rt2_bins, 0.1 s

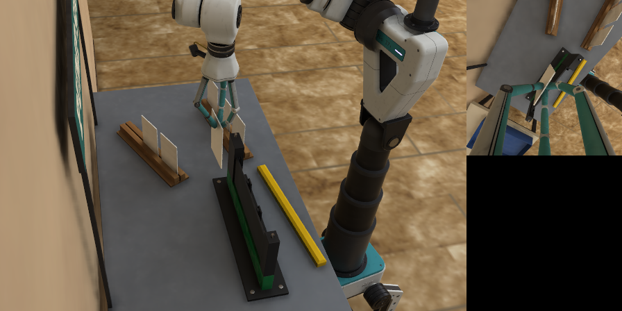R 549 10 363, 0 0 -100, -100 8 0, 0, tips 0 -7 199, 4 4 199, -4 4 199. Base. Camera 956 919 1174, -33 -66 -68, -91 40 5

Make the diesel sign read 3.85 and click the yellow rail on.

0 123 147 128 128 128 125 229 128 128 128 128 128 128 128 128 128 128 128 128
